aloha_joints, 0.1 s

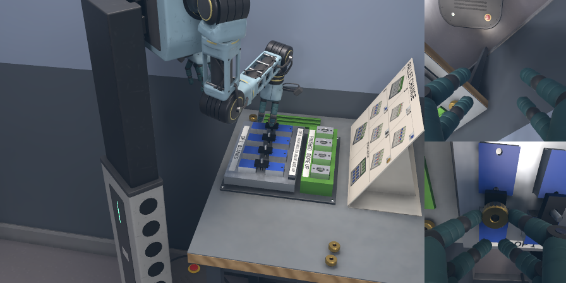R joints -2 -5 -25 98 1 -102 155, 339 -51 50, -11 8 -99, -64 -77 0, 24, tips 18 -20 131, 19 20 131, -19 11 129, -19 -12 129. L joints -15 43 -33 137 24 -97 -35, 242 182 104, 0 0 -100, -7 100 0, 52, tips 19 34 131, 19 -34 131, -19 -34 131, -19 34 131. Torso joints 938. Base. Camera -548 -1219 922, 42 72 -55, 85 -52 -3
[-0.256, 0.746, -0.580, 2.383, 0.426, -1.695, -0.608, 0.46, 0.019, 0.034, 0.131, 0.019, -0.034, 0.131, -0.019, -0.034, 0.131, -0.019, 0.034, 0.131, -0.043, -0.095, -0.442, 1.718, 0.017, -1.777, 2.713, 0.21, 0.018, -0.020, 0.131, 0.019, 0.020, 0.131, -0.019, 0.011, 0.129, -0.019, -0.012, 0.129, 0.938, 0.000, 0.000, 0.000]

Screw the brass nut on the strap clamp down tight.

[-0.254, 0.744, -0.581, 2.381, 0.427, -1.696, -0.609, 0.46, 0.019, 0.034, 0.131, 0.019, -0.034, 0.131, -0.019, -0.034, 0.131, -0.019, 0.034, 0.131, 0.048, 0.021, -0.560, 1.688, 0.135, -1.823, 2.307, 0.28, 0.018, -0.025, 0.131, 0.019, 0.024, 0.131, -0.019, 0.018, 0.129, -0.019, -0.019, 0.129, 0.938, 0.000, 0.000, 0.001]
